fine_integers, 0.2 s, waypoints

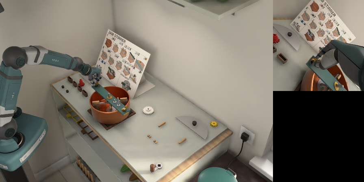R 249 543 153, 0 3 -100, 37 93 3, 4, tips 15 32 125, 16 57 125, 6 45 63. Base. Camera 1031 -691 1270, -30 71 -64, 93 36 -4
24943,54312,15258,-5893,-30789,-500,379,1462,3203,12470,1631,5670,12528,624,4494,6284,0,0,0

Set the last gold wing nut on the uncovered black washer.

24971,54347,15285,-5862,-30770,-507,1449,1491,2024,12432,1525,7006,12498,622,4442,6523,1,0,2
